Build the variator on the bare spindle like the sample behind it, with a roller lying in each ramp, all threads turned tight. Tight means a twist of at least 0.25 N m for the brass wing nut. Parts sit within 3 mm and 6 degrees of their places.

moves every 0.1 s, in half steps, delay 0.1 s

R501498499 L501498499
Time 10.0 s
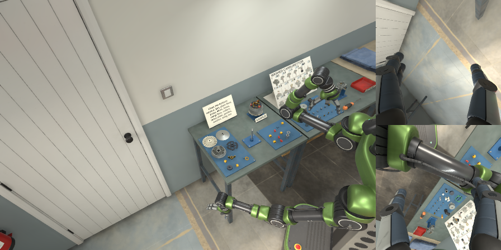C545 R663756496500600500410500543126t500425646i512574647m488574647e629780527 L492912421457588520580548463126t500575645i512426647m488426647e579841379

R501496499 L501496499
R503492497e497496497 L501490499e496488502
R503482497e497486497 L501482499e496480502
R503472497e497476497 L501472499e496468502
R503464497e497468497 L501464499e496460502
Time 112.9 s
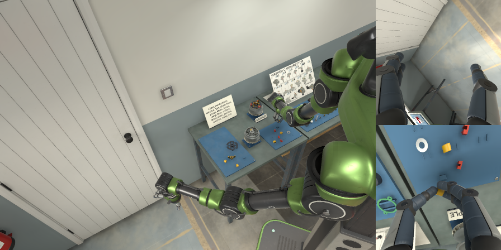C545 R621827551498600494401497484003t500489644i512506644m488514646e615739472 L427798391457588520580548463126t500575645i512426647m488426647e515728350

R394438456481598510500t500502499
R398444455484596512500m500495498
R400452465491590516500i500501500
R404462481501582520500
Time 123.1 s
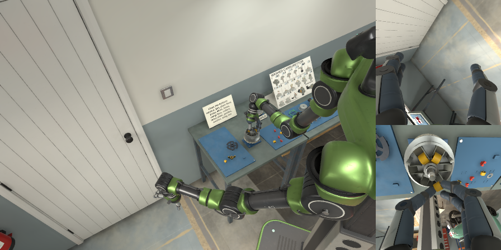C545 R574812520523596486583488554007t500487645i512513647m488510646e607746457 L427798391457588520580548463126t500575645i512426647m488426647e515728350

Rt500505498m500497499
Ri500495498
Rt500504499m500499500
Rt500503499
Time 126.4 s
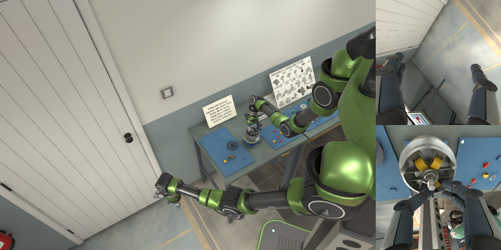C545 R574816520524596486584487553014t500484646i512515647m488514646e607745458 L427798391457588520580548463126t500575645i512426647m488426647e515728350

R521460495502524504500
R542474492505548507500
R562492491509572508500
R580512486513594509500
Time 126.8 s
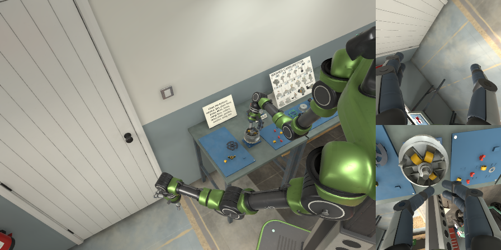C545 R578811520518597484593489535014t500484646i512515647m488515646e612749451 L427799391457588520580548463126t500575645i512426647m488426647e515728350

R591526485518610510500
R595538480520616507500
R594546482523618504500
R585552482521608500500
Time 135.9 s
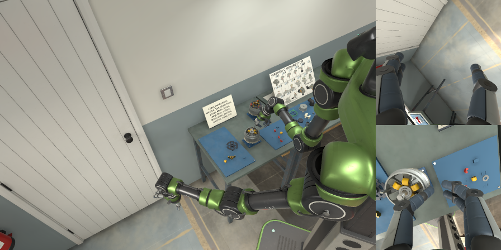C545 R590813530501598519593492537015t500483646i512515646m488516647e618752440 L427798391457588520580548463126t500575645i512426647m488426647e515728350

R560520516494384497500
R560524529500388492500
R558528546509390487500
R557530548515390484500
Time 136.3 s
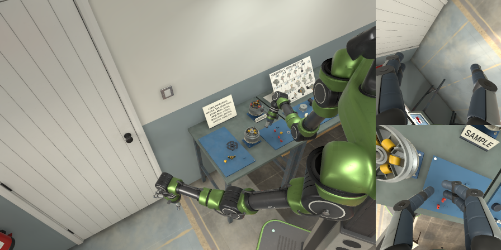C545 R601818535492598517546489588015t500483646i512515646m488516647e619747456 L427798391457588520580548463126t500575645i512426647m488426647e515728350

R554530535512386481500
R554528511502384480500
R557526487490382478500
R558522468482386478500
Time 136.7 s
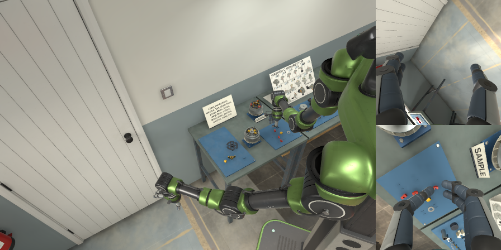C545 R611824539491599513476485596015t500483646i512515646m488516647e618743465 L427798392457588520580548463126t500575645i512426647m488426647e515728350

R559522461480392480500
R552522466485404484500
R543526479494418486500
R532526491500438492500
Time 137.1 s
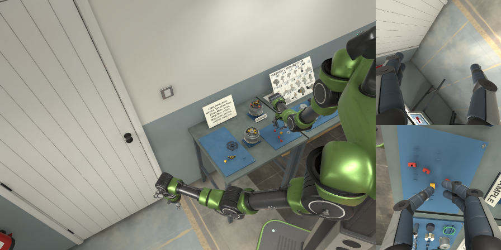C545 R620828533497600500424498565015t500483646i512515646m488516647e617744463 L427798391457588520580548463126t500575645i512426647m488426647e515728350

R521522497503460494500
R513516498503478497500
R504508498
hold
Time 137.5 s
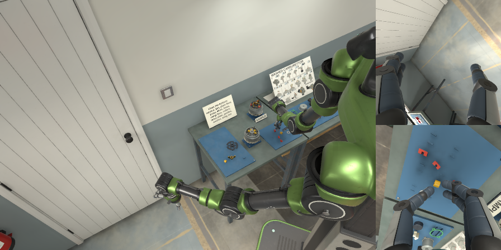C545 R623832533500600500413500550015t500483646i512515646m488516647e617745461 L427798391457588520580548463126t500575645i512426647m488426647e515728350

hold
hold
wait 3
R504510496500504500500t500498500i500503501m500502500
R505522494500506500500
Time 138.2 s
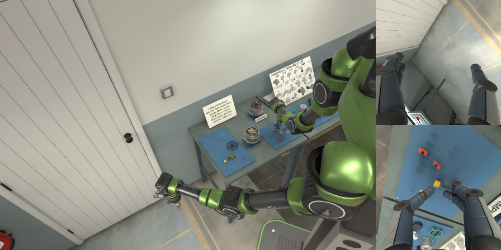C545 R623832533500600500413500550015t500483646i512515646m488516647e617745461 L427798391457588520580548463126t500575645i512426647m488426647e515728350

R507532495500506500500t500498500
R504534496500504500500i500502500
R504532496
R501526496500502500500
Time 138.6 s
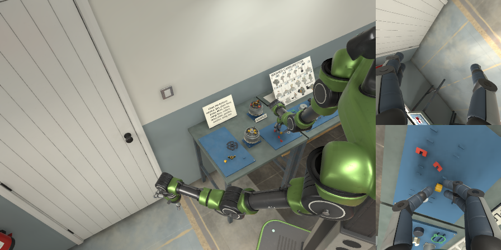C545 R624838532500600500415500553019t500481646i512518647m488518647e617743465 L427798391457588520580548463126t500575645i512426647m488426647e515728350

hold
hold
hold
hold
Rt500506500i500494500m500494500
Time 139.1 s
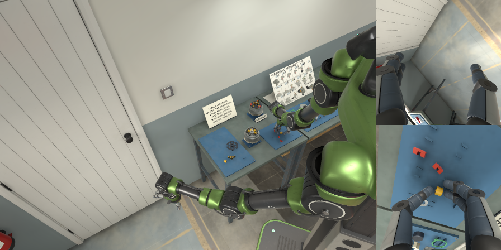C545 R624840532500600500415500553020t500481646i512518647m488518647e616742466 L427798391457588520580548463126t500575645i512426647m488426647e515728350

hold
hold
Rt500503499i500498499m500498499
Rt500506497i500496498m500495498
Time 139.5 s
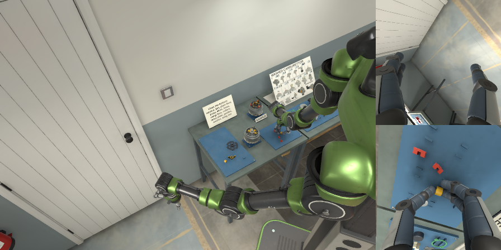C545 R624840532500600500415500553010t500486646i512513647m488513647e616742466 L427798391457588520580548463126t500575645i512426647m488426647e515728350

Rt500507497i500495498m500494498
R501490499m500494498
R501476499t500506498i500496499m500492497
R491456495499494501500t500505498
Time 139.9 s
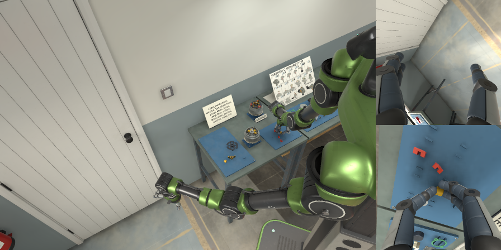C545 R624839533500600500415500553005t500489644i512508645m488513647e617743465 L427798391457588520580548463126t500575645i512426647m488426647e515728350

R471438487496484504500
R445426480495472506500t500504499m500493497
R419424473492458509500t500503499i500501500m500493498
R401428470489448512500m500494498
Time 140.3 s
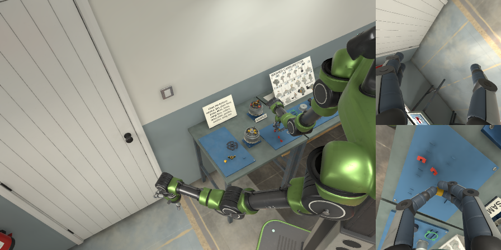C545 R615827530497600497408499540004t500489645i512507645m488513647e615747457 L427798391457588520580548463126t500575645i512426647m488426647e515728350

R389436468487442512500t500503499
R386442468487440512500i500501501m500493498
R382448467485438511500
R382454467485438508500t500502499
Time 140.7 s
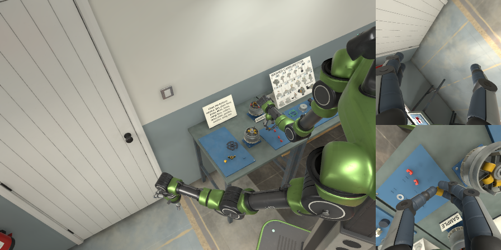C545 R595817524493599487400494504005t500489645i512508645m488513647e610748452 L427798391457588520580548463126t500575645i512426647m488426647e515728350

R383462468483440507500m500495498
R395472471485446505500t500502500i500501500
R411482474486454504500t500502500
R434494481489464503500
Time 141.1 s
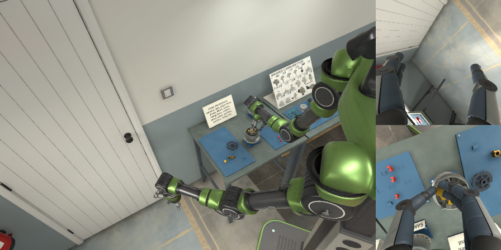C545 R575811519497597476405490470006t500488645i512509645m488513647e603747453 L427798391457588520580548463126t500575645i512426647m488426647e515728350

R458506487493476502500
R478508491t500502499i500501500
R491506495499496501500m500497498
hold
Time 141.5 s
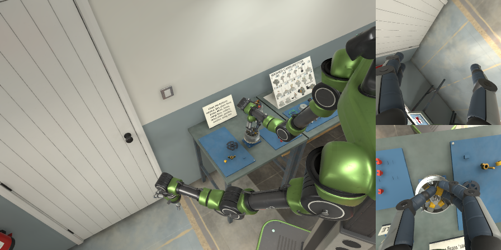C545 R569812517500596472409488461007t500487645i512510645m488513647e600746454 L427798391457588520580548463126t500575645i512426647m488426647e515728350

hold
Rt500503499i500499500m500495499
Rt500505498i500498499m500493498
hold
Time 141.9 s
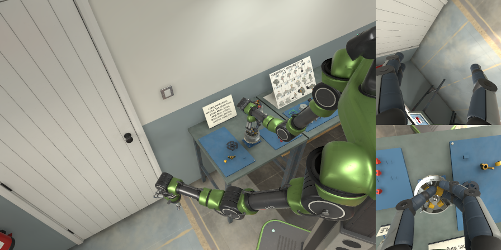C545 R569812517499596472409488461006t500488645i512510645m488513646e600746454 L427798391457588520580548463126t500575645i512426647m488426647e515728350

hold
R503502497501496501500t500504499
R503508494503494500500
R503514494
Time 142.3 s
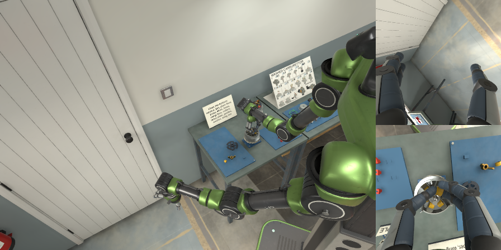C545 R569813517500596472410488459005t500488645i512508645m488513646e601746453 L427798391457588520580548463126t500575645i512426647m488426647e515728350

R501516496500496500500
R501514499500498500500m500495498
R500512500t500503499i500500501
R501508499i500501501
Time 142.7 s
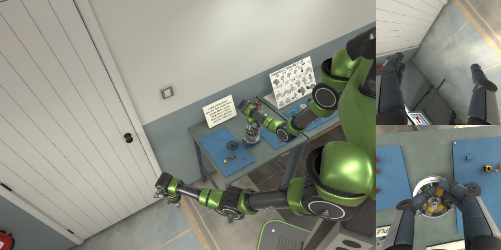C545 R569816517500596473410488457005t500488645i512508645m488513647e600746453 L427798391457588520580548463126t500575645i512426647m488426647e515728350

hold
Rt500502499
Rm500496499
Rt500501499i500501500
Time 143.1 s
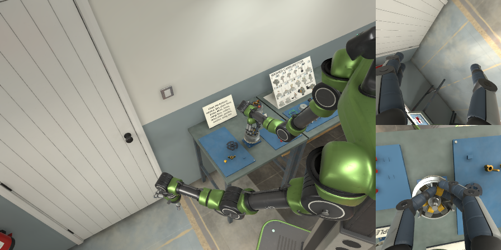C545 R569817517500596473410488457006t500488645i512509646m488513646e600746453 L427798391457588520580548463126t500575645i512426647m488426647e515728350

Rm500497499
Rt500501500m500499500
Rt500499500m500501500
Rt500498500i500502500m500502500
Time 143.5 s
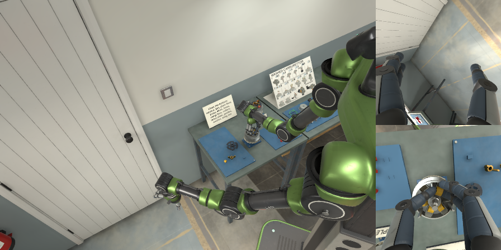C545 R569817517500596473410488457008t500487645i512510646m488514647e600746453 L427798391457588520580548463126t500575645i512426647m488426647e515728350

Rt500497500i500503500m500503500
hold
Rt500498500i500503500m500501499
Ri500502501
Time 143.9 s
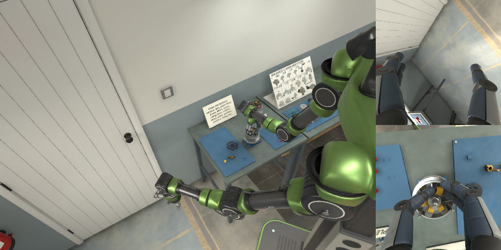C545 R569817517500596473410488457013t500484645i512513646m488516647e600746453 L427798391457588520580548463126t500575645i512426647m488426647e515728350

R501496499i500502501m500499500
R501482499i500502501
R498468496500498500500
R488462489503490500500
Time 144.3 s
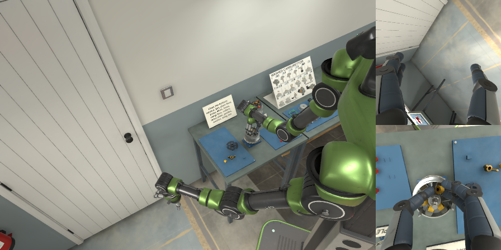C545 R569814517500596473410488457014t500484645i512515646m488515647e601746453 L427798391457588520580548463126t500575645i512426647m488426647e515728350

R472468478504478501500
R447484461507460501500
R423500445511444502500
R405514432513430504500
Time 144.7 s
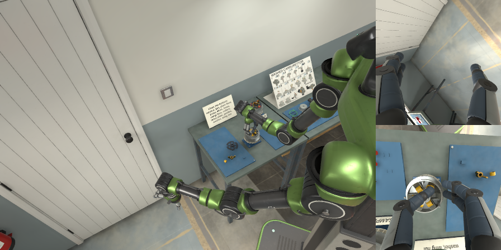C545 R561811512505597477422490439014t500484645i512515647m488515647e600748447 L427798391457588520580548463126t500575645i512426647m488426647e515728350

R398522425513424506500
R395528422513420509500
R395534422512420511500
R395538425512420513500
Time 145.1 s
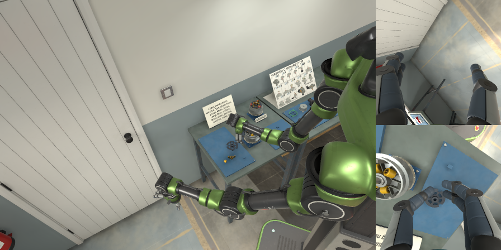C545 R542816499510599490460494408014t500484645i512515647m488515647e599750438 L427798391457588520580548463126t500575645i512426647m488426647e515728350

R398542428509422514500
R403544432508426515500
R410544436506430514500
R425544446504442514500
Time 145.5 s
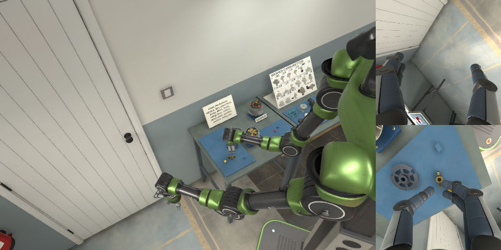C545 R524824486505600499507498400014t500484645i512515647m488515647e599750433 L427798391457588520580548463126t500575645i512426647m488426647e515728350

R441540458502454510500
R463534472500470508500
R478526483500482506500
hold
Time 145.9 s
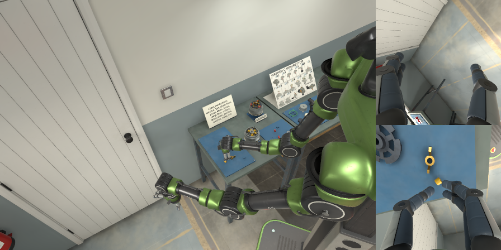C545 R515831480501600500529500404014t500484645i512515647m488515647e597750432 L427798391457588520580548463126t500575645i512426647m488426647e515728350

hold
hold
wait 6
R503500500
hold
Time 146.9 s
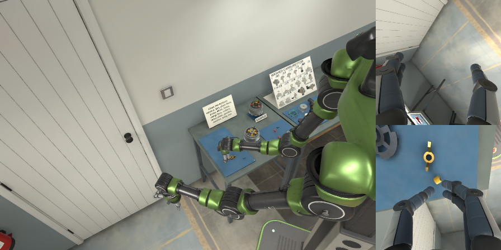C545 R515831480500600500530500405014t500484645i512515647m488515647e597750432 L427798391457588520580548463126t500575645i512426647m488426647e515728350

hold
hold
R500510500500496500500t500497500i500503500m500503500
R499522501500494500500
R499532501499492501500
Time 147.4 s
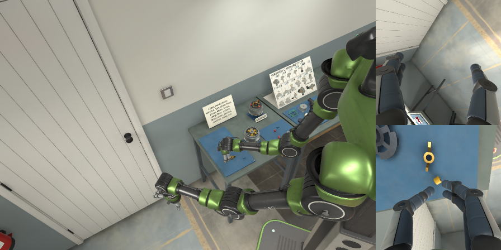C545 R515833480500600500531500405016t500483645i512516647m488516647e596750432 L427798391457588520580548463126t500575645i512426647m488426647e515728350

R501536501
R503534500
R503526500
R501514499
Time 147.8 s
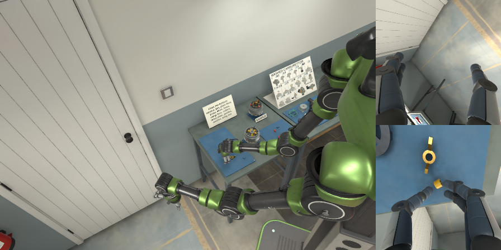C545 R514839481500600500534500406020t500481645i512518647m488518647e594749433 L427798391457588520580548463126t500575645i512426647m488426647e515728350

R501506499
hold
hold
hold
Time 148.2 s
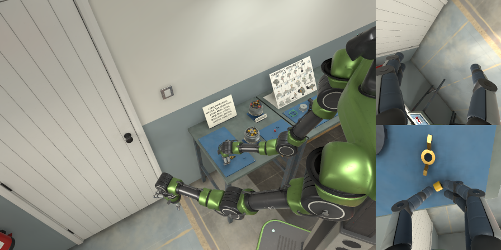C545 R514841481500600500534500406020t500481645i512518647m488518647e593749434 L427798391457588520580548463126t500575645i512426647m488426647e515728350

Rt500505500i500495500m500494500
hold
Ri500495500
Rt500501500i500499500m500498500
Rt500504499i500497499m500496499
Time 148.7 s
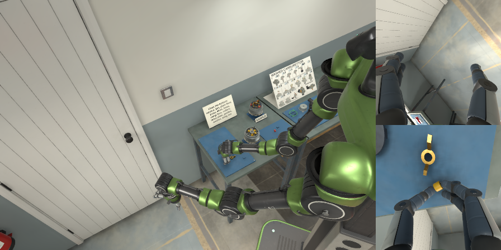C545 R514841481500600500534500406011t500485645i512513647m488513647e593749434 L427798391457588520580548463126t500575645i512426647m488426647e515728350

Rt500507497i500494498m500494498
Rt500509496i500493497m500493497
hold
R503488500t500505498i500492497
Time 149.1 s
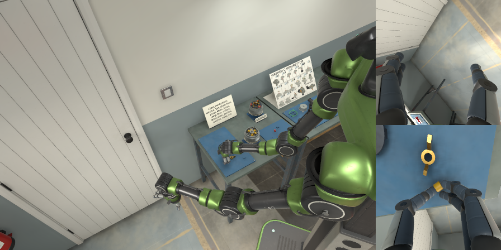C545 R514841481500600500534500406004t500489644i512513646m488507644e594749434 L427798391457588520580548463126t500575645i512426647m488426647e515728350

R503472500t500504499
R512450508
R525430520497504503500
R548418540495508506500
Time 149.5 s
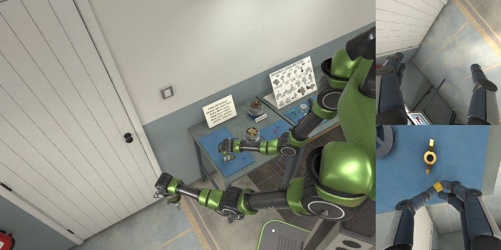C545 R516833482499600499533500406004t500489644i512513646m488506644e598750432 L427799391457588520580548463126t500575645i512426647m488426647e515728350

R571420558492512509500
R588430573491514510500
R597442581491516510500
R601452585489518512500
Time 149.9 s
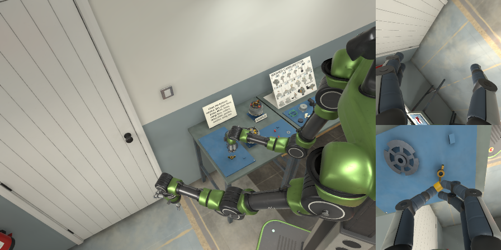C545 R530820494492600494525496403004t500489644i512513646m488506644e609752431 L427798391457588520580548463126t500575645i512426647m488426647e515728350

R603458586489518512500
R604464588489518512500
R604472588491518513500
R597480581492518512500
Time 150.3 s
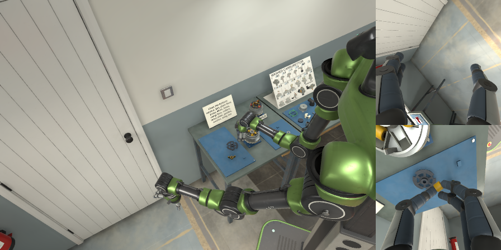C545 R548814510483598488515491402004t500489644i512513646m488506644e614753431 L427798391457588520580548463126t500575645i512426647m488426647e515728350

R586486572494516510500
R567492554495512509500
R546500536497508506500
R525504520
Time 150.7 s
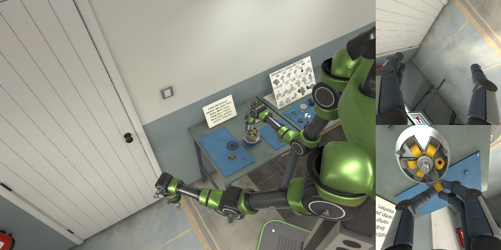C545 R560812521476596486507488401004t500489644i512513646m488506644e615753434 L427798391457588520580548463126t500575645i512426647m488426647e515728350

R512502508
hold
hold
hold
hold
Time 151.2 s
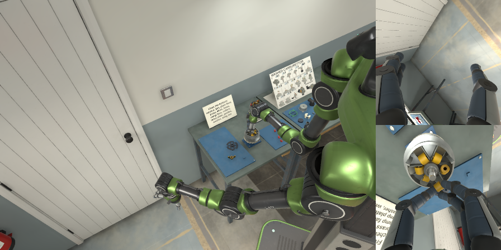C545 R562813522476596487507488401004t500489644i512513646m488506644e615753434 L427798391457588520580548463126t500575645i512426647m488426647e515728350

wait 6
R503502497497504500500t500504499i500491496
R504508496497508500500
R504514496
R504516496499504499500
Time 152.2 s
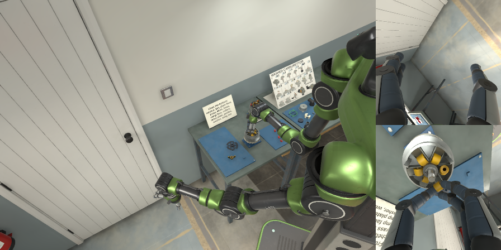C545 R562814522475596486503487401004t500488645i512512646m488506644e615753434 L427798391457588520580548463126t500575645i512426647m488426647e515728350

R503514497
R501512499
hold
R501502499
